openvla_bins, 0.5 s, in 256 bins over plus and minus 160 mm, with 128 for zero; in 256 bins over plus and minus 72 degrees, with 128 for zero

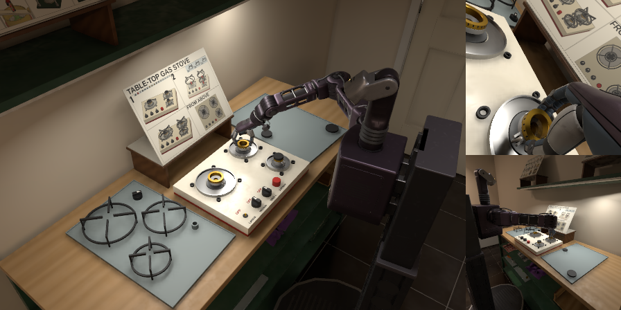R 42 -48 1610, 0 77 64, -99 -8 10, 41, tips 13 12 104, 20 66 105, 5 66 105, -8 35 47, -18 35 43. Base. Camera 1873, 0 -77 -64

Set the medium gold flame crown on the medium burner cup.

128 127 127 128 128 128 169 127 109 130 129 141 129 128 140 129 128 128 128 128 128 129 128 128 128
